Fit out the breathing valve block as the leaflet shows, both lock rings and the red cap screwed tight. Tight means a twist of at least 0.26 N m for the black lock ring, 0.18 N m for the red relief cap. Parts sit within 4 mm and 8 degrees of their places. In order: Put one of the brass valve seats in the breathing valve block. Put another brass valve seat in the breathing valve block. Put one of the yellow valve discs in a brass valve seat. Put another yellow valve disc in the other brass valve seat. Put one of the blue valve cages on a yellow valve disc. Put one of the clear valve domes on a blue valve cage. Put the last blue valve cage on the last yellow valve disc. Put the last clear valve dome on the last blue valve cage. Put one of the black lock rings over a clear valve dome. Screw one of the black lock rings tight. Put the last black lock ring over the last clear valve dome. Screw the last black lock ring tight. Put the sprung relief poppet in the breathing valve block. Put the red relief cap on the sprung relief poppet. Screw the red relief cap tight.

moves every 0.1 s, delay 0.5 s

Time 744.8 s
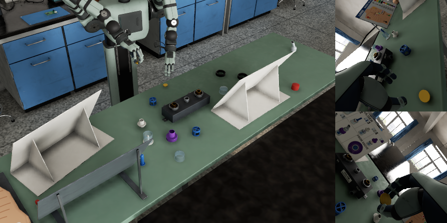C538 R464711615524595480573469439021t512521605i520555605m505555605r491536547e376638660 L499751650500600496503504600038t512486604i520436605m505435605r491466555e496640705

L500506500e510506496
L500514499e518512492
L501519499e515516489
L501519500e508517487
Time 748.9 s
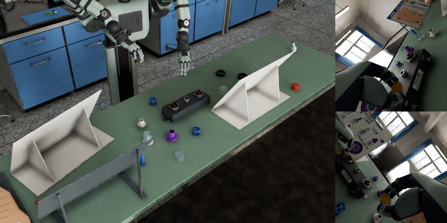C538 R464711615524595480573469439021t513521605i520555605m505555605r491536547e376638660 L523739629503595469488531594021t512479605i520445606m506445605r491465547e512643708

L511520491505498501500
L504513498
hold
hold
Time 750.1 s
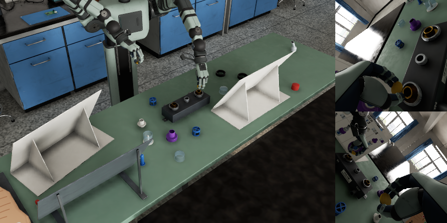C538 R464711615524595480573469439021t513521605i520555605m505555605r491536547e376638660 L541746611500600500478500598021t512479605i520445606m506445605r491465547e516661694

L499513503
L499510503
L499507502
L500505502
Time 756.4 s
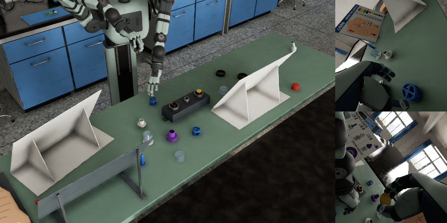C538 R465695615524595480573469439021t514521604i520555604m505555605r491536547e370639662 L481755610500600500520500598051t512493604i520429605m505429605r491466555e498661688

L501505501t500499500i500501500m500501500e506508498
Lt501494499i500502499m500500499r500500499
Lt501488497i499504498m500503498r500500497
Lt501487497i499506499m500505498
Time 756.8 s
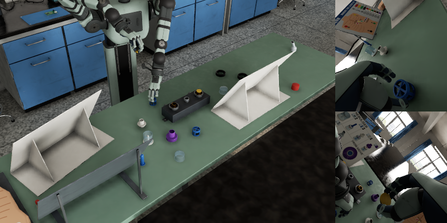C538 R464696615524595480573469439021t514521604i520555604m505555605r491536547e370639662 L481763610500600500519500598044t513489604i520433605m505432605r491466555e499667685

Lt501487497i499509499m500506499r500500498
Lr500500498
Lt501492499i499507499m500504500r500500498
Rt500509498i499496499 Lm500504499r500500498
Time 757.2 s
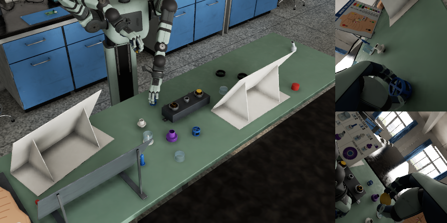C538 R464696615524595480573469439021t514521604i520555604m505555605r491536547e370640662 L481766610500600500519500598034t513484605i520438605m505438605r491466555e501670684

Lr500500498
Lr500499498
hold
L501500502i500506499m500503499r500499498
hold
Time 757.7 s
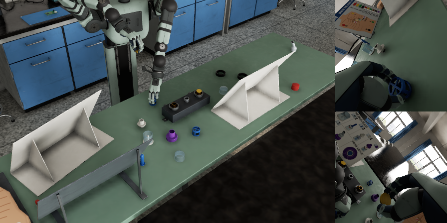C538 R464695615524595480573469439021t513521604i520555605m505555605r491536547e370639662 L481766610500600500519500598032t513483604i520438605m505439605r491466550e501670684

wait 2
L501492502
L501484502499500500500
L500475503496500501500
L501469505493499501500
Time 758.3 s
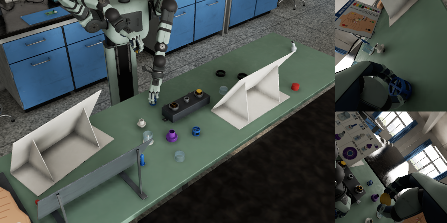C538 R464695615524595480573469439021t513521604i520555605m505555605r491536547e370639662 L481766610500600500519500598032t513483604i520438605m505439605r491465548e501670684

L503466509489499502500
L505465514485499503500
L507465520484498503500
L510465525486497502500
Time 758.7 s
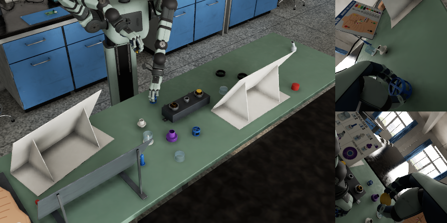C538 R465696615524595480573469439021t513521604i520555605m505555605r491536547e370639662 L482762610500600499519501598032t513483604i521438605m505439605r491465548e501667685

L514468532493497501500
L516473538499498500500t501489498i499506499r500499499
L518482542500498500500t501488497i498507499m500504499
L518494542499498500500t502486497i498508499m500505499
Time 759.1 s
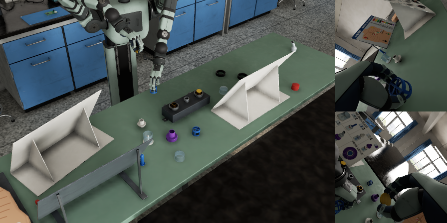C538 R464695615524595480573469439021t513521604i520555605m505555605r491536547e370639662 L483747614497598480517520597032t513483604i521438605m505439605r491465548e505656693

L513508530499498500500
L507516515499499501500t501489498i499507499m500504499
L503513506t501491498
Lm500503499
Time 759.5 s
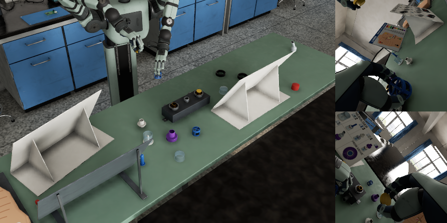C538 R464695615524595480573469439021t513521604i520555605m505555605r491536547e370639662 L489734628497596471513529595031t513482604i520438605m505439605r491464547e511643707

hold
Li500506499
hold
hold
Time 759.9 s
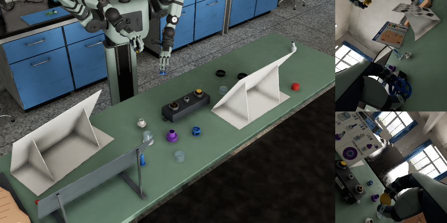C538 R465695615524595480573469439021t513521604i520555605m505555605r491536547e370640662 L494738639496595469510531594031t513482604i519438606m505439605r491464547e518642714

L500500500
L499500500
L499499500499500500500
L500499501
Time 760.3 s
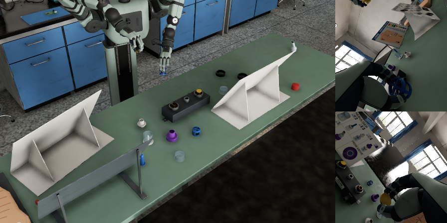C538 R465695615524595480573469439021t513521604i520555605m505555605r491536547e370639662 L494738639496595469510531594031t513482604i520438606m505439605r491464547e519642714

hold
hold
Lt500491499 B502499501
B509498505
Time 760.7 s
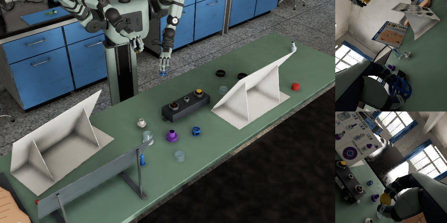C538 R465695615524595480573469439021t513521604i520555605m505555605r491536547e370640662 L494738639496595469510531594031t513482604i520438606m505439605r491464547e518642714

B519496510
L501501498 B529493515
B537491519
B544490522
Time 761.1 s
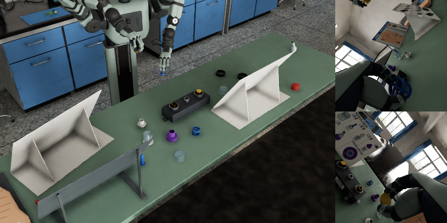C538 R465695615524595480573469439021t513521604i520555605m505555605r491536547e370639662 L494738639496595469510532594031t513482604i520438606m505439605r491464547e519643713

B549489525
B551489527
Rt500508499 B552489527
B550489526
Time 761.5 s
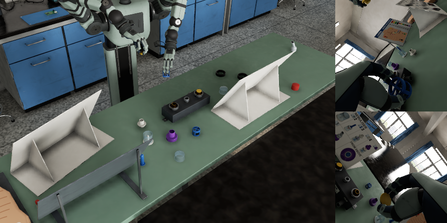C538 R472695607525595480575468442021t513521604i520555605m505555605r491536547e375640652 L500738632497595468507532595032t512483605i520438606m505439605r491464547e522643708

R500499502 B547489524
B542490522
B535492518
B526494514
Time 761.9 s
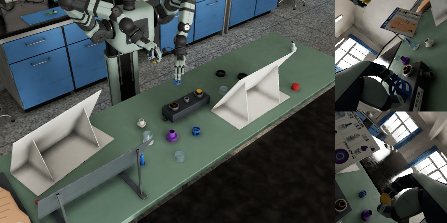C538 R491696586526595483580469448021t513521604i520555605m505555605r491536547e392640621 L517738613500595468499532595032t512483605i520438606m505439605r491464547e532643691

B517496509
B507498504
hold
hold
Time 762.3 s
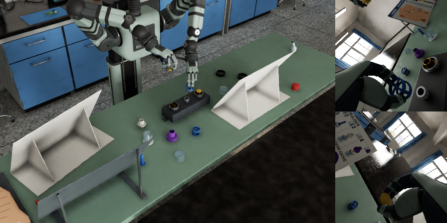C538 R505696573527595485583469453021t513521605i520555605m505555605r491536547e402639604 L530738602502595469493531595032t512483605i520438606m505439605r491464547e539642681

hold
hold
hold
hold
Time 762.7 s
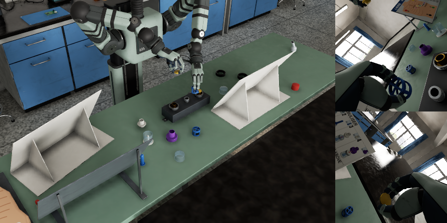C538 R510696569528595485584469455021t513521605i520555605m505555605r491536547e408639595 L534738598503595469491532594032t512483605i520438606m505439605r491464547e543642677

hold
hold
hold
R501512504501498501500e503508489
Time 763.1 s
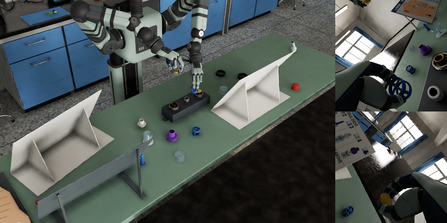C538 R510696569528595485584469455021t513521605i520555605m505555605r491536547e408640595 L534738598503595469491532594032t512483605i520438606m505439605r491464547e543643677

R501525509501496503500e505513483
R500534515501496503500 Lt502491498m501502500
R498538521501495502500
R496541523501495502500
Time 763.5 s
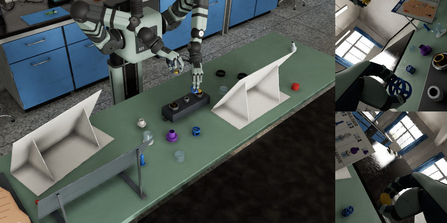C538 R510695569528595485584469455021t513521605i520555605m505555605r491536547e408639595 L534738599503595468491532594032t512483605i520438606m505439605r491464547e543643677

R496542521501497502500
R498542517503498506500
R499541514505499511500
R500540511506500514500
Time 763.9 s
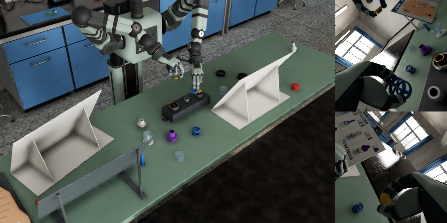C538 R510707574525596488587472459021t513521605i520555605m505555605r491536547e410643590 L534738598503595469491532594032t513482604i520438606m505439605r491464547e543643677

R500538508505501514500
R500532505504501510500
R500524503502501505500
R499513502
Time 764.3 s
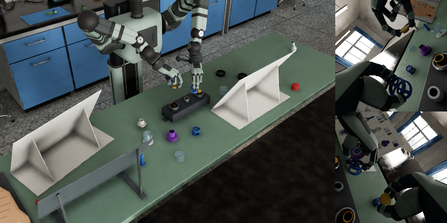C538 R509726582518598493591480462021t513521605i520555605m505555605r491536547e417646586 L534738598503595468491532594032t513482604i520438606m506439605r491464547e543643677

hold
R499499501500500500500
hold
R500501500t501509498m499496499
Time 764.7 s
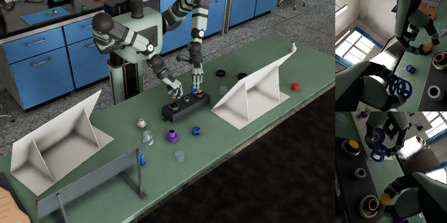C538 R509742585501600500592499461021t513521605i520555605m505555605r491536547e431648585 L534738598503595468491532594032t513482604i520438606m506439605r491464547e542643677

R499508500t501510498
R499514499
R499513499
R499509501
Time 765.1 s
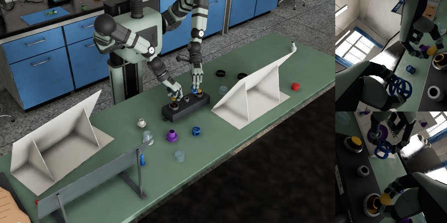C538 R508744585500600500592500460021t513521605i520555605m505555605r491536547e434650584 L534738598503595468491532594032t513482604i520438606m506439605r491464547e542643677

R499506502
R499505501
R500503501
hold
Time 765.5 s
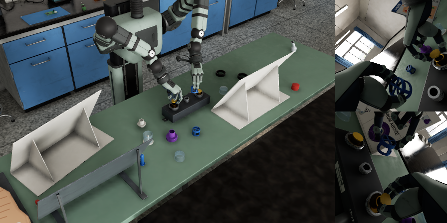C538 R508749584500600500592500460021t513521605i520555605m504555605r491536547e435652583 L534738598503595468491532594032t513482604i520438606m506439605r491464547e543643677

hold
hold
Rt500505499i500498500m500498499
Rt500499500i500499500m500499500
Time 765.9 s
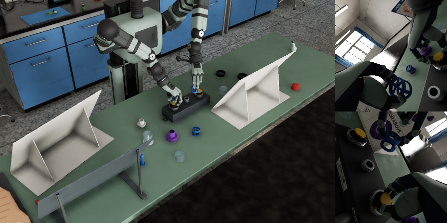C538 R508752584500600500592500460021t513521605i520555605m504555605r491536547e437654581 L534738598503595468491532594032t513482604i520438606m506439605r491464547e543643677

Ri500501500m500501500
hold
Rt500499500i500501500m500501500
Ri500501500m500502500
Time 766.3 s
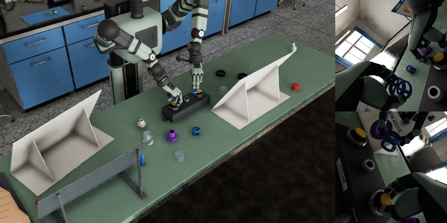C538 R508752585500600500592500460021t513521605i520555605m504555605r491536547e437654581 L534738598503595468491532594032t513482604i520438606m506439605r491464547e542643677

Rt500495500i500505500m500505500
Rt500493500i500509500m500509500r500499504
Rm501508500
Rr500500505
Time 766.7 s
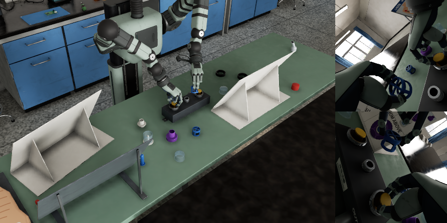C538 R508752585500600500592500460024t512520605i520556605m504556605r491536547e437654581 L534738598503595468491532594032t513482604i520438606m506439605r491464547e542643677

Rt500499500r500499505
hold
hold
Rr500500501
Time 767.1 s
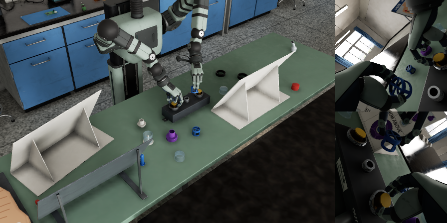C538 R508752585500600500592500460036t512514605i520563605m504563605r492535549e437654581 L534738598503595468491532594032t513482604i520438606m506439605r491464547e542643677

hold
hold
R499494501 L503498508504498500500
R499489501 L507497514508497501500
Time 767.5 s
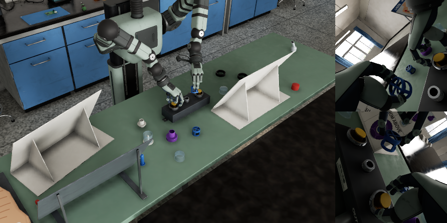C538 R508752585500600500592500460041t512512605i520566605m505566605r492534555e437654581 L534738598503595468491532594032t513482604i520438606m506439605r491464547e542643677

R499485501 L507495517510496502500m499503499
R500483500499500498500t500499500i500502501m500501500 L508494517513494502500
R502478494497501494500t500495500i500505501m500505500 L509495517514494502500
R505474487496502490500i500505500 L509497517513494502500
R510475478495503487500 L507504513510495502500
R514479470494504486500 L504509508507497501500
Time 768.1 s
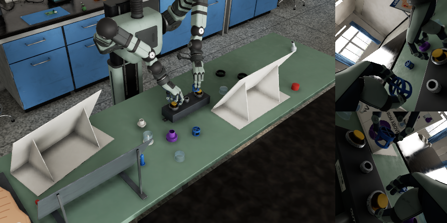C538 R508749584500600500592500460041t512512605i520566605m505566605r492534555e436652582 L536738602503597476487524596032t513482604i520438606m506439605r491464547e541640679

R517488464494504488500 L502507504
R517497464495504490500
R512506475496503493500
R506512487497501496500
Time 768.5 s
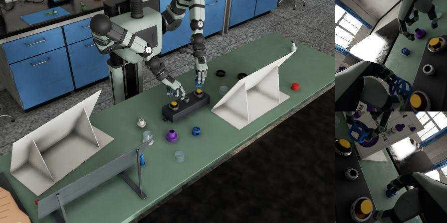C538 R511737578514599494590485458050t512508605i520571605m505571605r492534555e428650583 L540737611500600497477503597032t513482604i520438606m505439605r491464547e535635683

R502509496
R500503500
R499500501500501499500
hold
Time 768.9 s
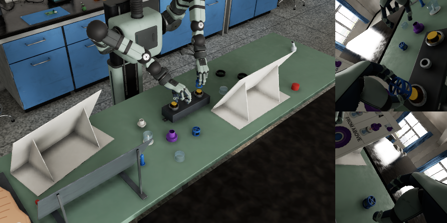C538 R518735564527595486584470455051t512508605i520571605m505571605r492534555e426654579 L541739612500600500476500597032t513482604i520438606m505439605r491464547e535636682

R500499501500500500500
hold
L500501501
L500508503i499507498
